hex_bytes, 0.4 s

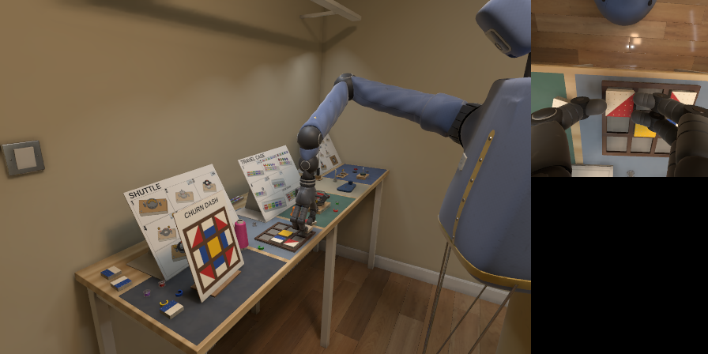R 159 544 1121, -1 100 0, -56 -1 -83, 37, tips 0 -30 159, 15 29 160, -15 29 160. Base. Camera 579, 0 29 96, 100 0 0

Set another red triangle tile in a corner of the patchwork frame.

7ED7FC84F7FE8047E3DB8800800800800800800800800800800800800
